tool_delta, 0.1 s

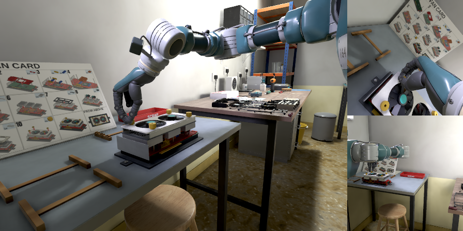R -120 114 492, -1 100 0, -93 -1 36, 0, tips 26 42 122, 24 52 124, 6 57 125, -10 43 56, -22 42 51. Base. Camera 213, -1 22 98, 100 3 0

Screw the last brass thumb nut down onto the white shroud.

R498500500499500542500t496520491i497488495m500487493r500500500l500500500
